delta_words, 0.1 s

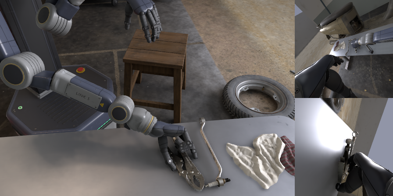R 102 645 386, 41 52 -75, 87 2 49, 41, tips 14 8 125, 13 84 125, 6 44 75, -10 40 66, -21 39 59. L -33 424 734, -1 100 -5, -68 3 73, 96, tips 15 12 123, 21 -106 124, 4 -106 125, -13 -107 122, -28 -104 102. Camera 1103, -1 71 71, 100 1 0

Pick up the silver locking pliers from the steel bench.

R left 2 down 6 near 1 tipleft 1 close 16t501504500i502495500m500500500r500500500l500500500 L right 0
